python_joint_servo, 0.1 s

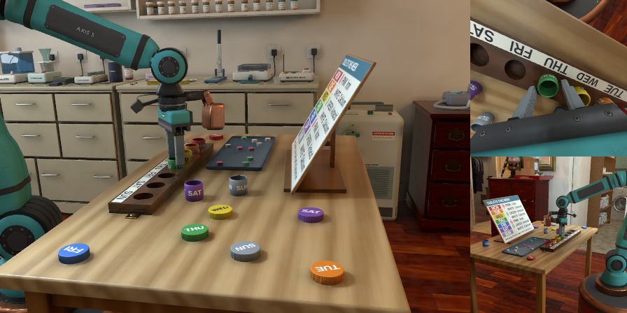R joints 1 -18 132 0 65 -21, 442 -6 808, 0 0 -100, -34 94 0, 50. Camera 489 -1068 1091, 9 96 -26, 99 -10 -3
arm.servo_j([0.017, -0.309, 2.311, 0.002, 1.137, -0.366])
arm.gripper.move(0.050)

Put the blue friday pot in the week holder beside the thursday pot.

arm.servo_j([-0.044, -0.271, 2.213, -0.010, 1.211, -0.318])
arm.gripper.move(0.056)
